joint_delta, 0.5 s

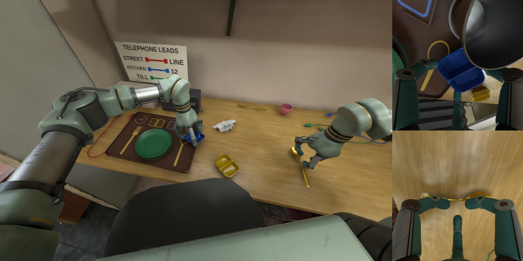R joints 119 98 -122 123 -130 109 -144, 294 -488 850, 0 0 -100, 71 -70 0, 32, tips 0 -24 133, 21 12 133, -21 12 133. L joints 87 9 -94 80 -106 95 -11, 481 -52 846, -20 -17 -97, 62 -79 2, 86, tips 0 52 146, 43 -25 147, -43 -25 147. Torso joints 294. Base. Head -9 49. Camera 103 -15 1326, 65 -10 -75, -15 -99 0

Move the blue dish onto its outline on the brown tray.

R499500498499500497501501t500500500i500500500m500500500 L542572492630420539668480t500491499i492508499m507507499 T501 B500500500 E499500
